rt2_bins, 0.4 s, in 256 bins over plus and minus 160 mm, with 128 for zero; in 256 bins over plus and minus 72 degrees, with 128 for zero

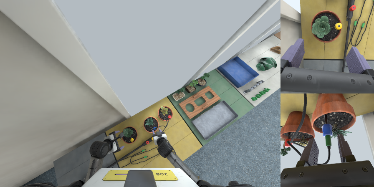R 200 -136 192, 57 13 -81, -25 97 -2, 44. L 152 150 293, 17 -38 -91, -92 -39 -1, 94. Base. Head 0 69. Camera 216 0 1022, 36 0 -93, 0 -100 0

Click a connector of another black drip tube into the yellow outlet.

0 112 98 174 126 132 138 135 128 128 128 128 128 128 0 128 128 128 128 128
